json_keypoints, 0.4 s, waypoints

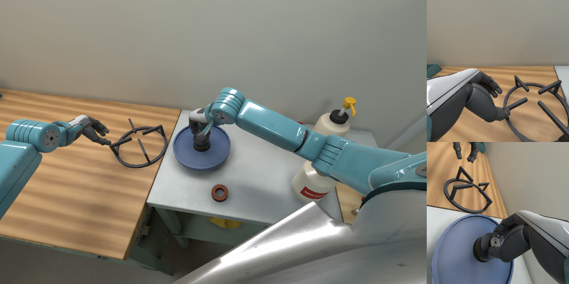R 506 -198 94, 0 1 -100, 98 20 0, 17, tips 13 29 124, 24 60 124, 5 62 125. L 634 87 113, 2 -42 -91, -100 -4 0, 37, tips 15 -21 124, 21 -72 125, 4 -73 125. Base. Head -28 52. Camera 106 -36 607, 54 -29 -79, -47 -88 0
{"right": {"points": [506.2, -199.0, 213.6, 487.8, -201.8, 93.6, 524.5, -194.4, 93.6], "thumb": [12.8, 28.9, 123.6], "index": [24.0, 60.3, 124.3], "middle": [5.1, 62.4, 125.0]}, "left": {"points": [631.2, 137.9, 221.8, 605.3, 85.9, 113.1, 661.8, 88.3, 113.1], "thumb": [15.0, -21.0, 124.2], "index": [21.0, -72.3, 125.5], "middle": [4.3, -72.7, 125.1]}, "base": [0.0, 0.0, 0.000], "head": [-0.487, 0.908]}

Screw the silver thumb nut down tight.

{"right": {"points": [507.8, -199.6, 213.6, 497.0, -199.4, 93.6, 519.0, -199.1, 93.6], "thumb": [22.1, 58.2, 112.4], "index": [21.5, 49.8, 120.5], "middle": [5.2, 46.7, 118.2]}, "left": {"points": [631.6, 138.0, 221.8, 605.8, 85.9, 113.1, 662.0, 88.4, 113.1], "thumb": [15.2, -20.3, 124.2], "index": [20.7, -72.3, 125.4], "middle": [4.3, -72.8, 125.1]}, "base": [0.0, 0.1, 0.000]}
